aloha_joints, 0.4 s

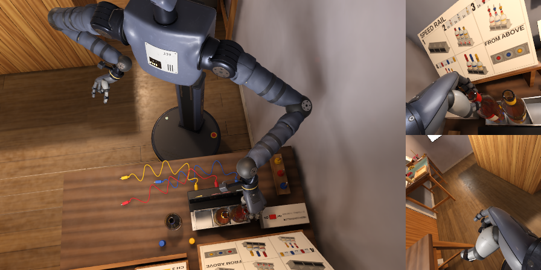R joints -15 67 -73 139 -37 -102 -145, 220 -332 164, 82 3 -57, -20 -92 -35, 53, tips 15 0 124, 15 93 125, 6 43 74, -10 40 66, -22 39 59. L joints -5 68 -4 114 27 -73 81, 481 484 250, 16 -2 -99, -66 -75 -9, 18, tips 15 -31 124, 21 -65 126, 4 -63 126, -12 -57 122, -28 -59 109. Torso joints 923. Base. Camera 639 341 1350, -33 -11 -94, -36 93 2
[-0.082, 1.181, -0.078, 1.996, 0.463, -1.278, 1.408, 0.19, 0.015, -0.031, 0.124, 0.021, -0.065, 0.126, 0.004, -0.063, 0.126, -0.012, -0.057, 0.122, -0.028, -0.059, 0.109, -0.268, 1.172, -1.266, 2.421, -0.642, -1.784, -2.529, 0.55, 0.015, 0.000, 0.124, 0.015, 0.093, 0.125, 0.006, 0.043, 0.074, -0.010, 0.040, 0.066, -0.022, 0.039, 0.059, 0.923, 0.000, 0.000, 0.000]

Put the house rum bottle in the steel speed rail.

[-0.091, 1.114, -0.128, 1.946, 0.375, -1.224, 1.416, 0.04, 0.018, -0.059, 0.113, 0.020, -0.046, 0.119, 0.004, -0.053, 0.122, -0.012, -0.057, 0.122, -0.028, -0.059, 0.109, -0.270, 1.174, -1.267, 2.420, -0.644, -1.781, -2.525, 0.55, 0.015, 0.000, 0.124, 0.015, 0.093, 0.125, 0.006, 0.043, 0.074, -0.010, 0.040, 0.066, -0.021, 0.039, 0.059, 0.923, 0.000, 0.000, 0.000]
